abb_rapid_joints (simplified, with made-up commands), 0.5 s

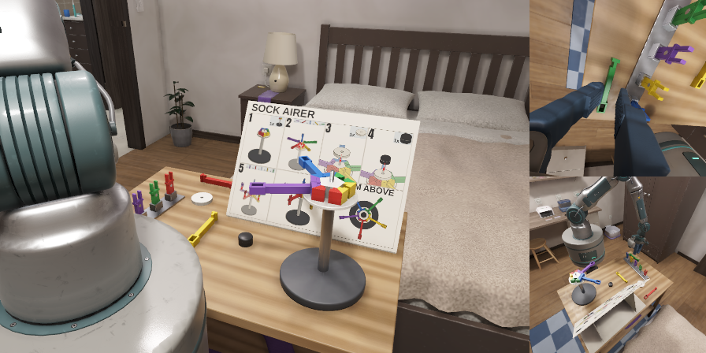R joints -68 47 112 -15 32 -117, 213 398 74, 7 -22 -97, 31 -92 23, 23. Torso joints 249. Camera -121 -410 543, 69 58 -44, 65 -76 1
MoveAbsJ [-68.5,47.2,112.3,-14.7,32.1,-117.2], v10, fine, tool0;
g_MoveTo 22.9;
Set_torso [249.2];

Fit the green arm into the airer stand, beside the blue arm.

MoveAbsJ [-68.6,50.7,111.2,-15.5,29.1,-116.2], v60, fine, tool0;
